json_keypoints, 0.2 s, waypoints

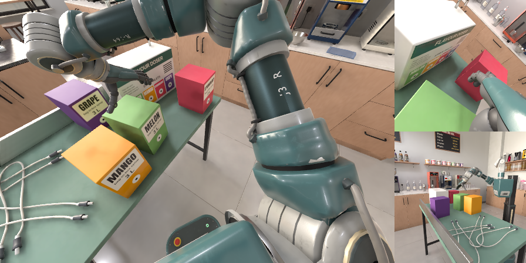R 550 35 234, 0 1 -100, 71 -71 0, 96, tips 15 -36 106, 21 130 107, 4 130 108, -13 131 105, -30 124 84. Base. Camera 122 -31 525, 56 -24 -80, -40 -92 0
{"arm": {"points": [550.4, 34.1, 353.9, 509.4, 75.8, 234.1, 591.5, -6.1, 233.6], "thumb": [15.1, -36.2, 105.7], "index": [21.1, 129.7, 107.0], "middle": [3.9, 130.4, 108.3], "ring": [-12.6, 131.1, 104.8], "little": [-30.4, 124.3, 84.3]}, "base": [0.0, 0.0, 0.000]}

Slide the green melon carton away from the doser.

{"arm": {"points": [544.0, 41.5, 347.4, 503.8, 83.5, 227.5, 585.4, 1.0, 227.4], "thumb": [14.5, -36.3, 106.2], "index": [21.1, 129.3, 107.9], "ring": [-12.6, 130.6, 104.5], "little": [-30.5, 125.2, 83.0]}, "base": [0.0, 0.1, 0.001]}
